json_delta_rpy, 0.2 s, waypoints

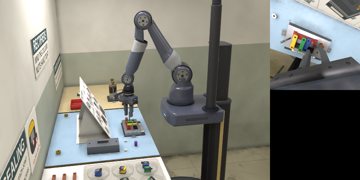R 362 -60 86, 1 0 -100, 63 -77 1, 29. Base. Camera 560 1570 771, -14 -94 -31, -99 15 -2

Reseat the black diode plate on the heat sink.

{"arm": {"position": {"x": -3.9, "y": 1.5, "z": -1.4}, "rotation": {"roll": 0.0, "pitch": 0.0, "yaw": 8.7}}, "base": {"forward": 0.0, "left": 0.2, "turn_left": 0.0}}
